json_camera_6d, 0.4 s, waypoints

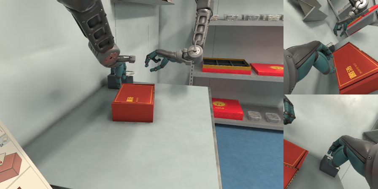R 40 -134 1082, -69 62 36, -69 -71 -10, 17, tips 16 31 123, 23 64 125, 6 63 125, -10 41 65. L -82 -55 854, 3 76 65, -8 65 -76, 36, tips 15 -22 124, 24 -72 125, 6 -72 125, -10 -40 66. Base. Camera 1254, 0 -94 -35
{"right": {"position": [0.040, -0.134, 1.082], "rotation": [-0.199, 0.319, -0.927, -0.693, -0.714, -0.097], "gripper": 0.017, "thumb": [0.016, 0.031, 0.123], "index": [0.023, 0.064, 0.125], "middle": [0.006, 0.063, 0.125], "ring": [-0.010, 0.041, 0.065]}, "left": {"position": [-0.082, -0.055, 0.854], "rotation": [0.997, 0.030, -0.076, -0.078, 0.649, -0.757], "gripper": 0.036, "thumb": [0.015, -0.022, 0.124], "index": [0.024, -0.072, 0.125], "middle": [0.006, -0.072, 0.125], "ring": [-0.010, -0.040, 0.066]}, "base": [0.000, 0.000, 0.000]}

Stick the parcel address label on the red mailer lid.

{"right": {"position": [0.024, -0.129, 1.170], "rotation": [-0.232, 0.340, -0.911, -0.449, -0.869, -0.209], "gripper": 0.022, "thumb": [0.015, 0.028, 0.124], "index": [0.023, 0.066, 0.126], "middle": [0.006, 0.065, 0.126], "ring": [-0.010, 0.041, 0.066]}, "left": {"position": [-0.082, -0.054, 0.854], "rotation": [0.996, 0.031, -0.079, -0.080, 0.650, -0.755], "gripper": 0.036, "thumb": [0.015, -0.022, 0.125], "index": [0.024, -0.072, 0.125], "middle": [0.006, -0.072, 0.125], "ring": [-0.010, -0.040, 0.065]}, "base": [0.000, 0.000, 0.000]}
